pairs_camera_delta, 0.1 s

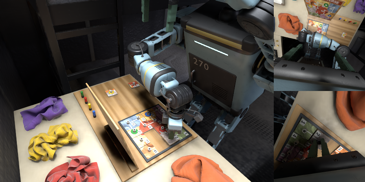R 143 182 733, -1 79 61, -13 60 -79, 13. L 61 -213 540, -1 79 61, -54 -51 67, 110. Base. Camera 637, 1 -79 -61

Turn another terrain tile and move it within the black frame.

R: position x=+0 y=+2 z=+1 grip=-6 | L: position x=+0 y=+0 z=+0 | base forward=+0 left=+0 turn_left=+0.0
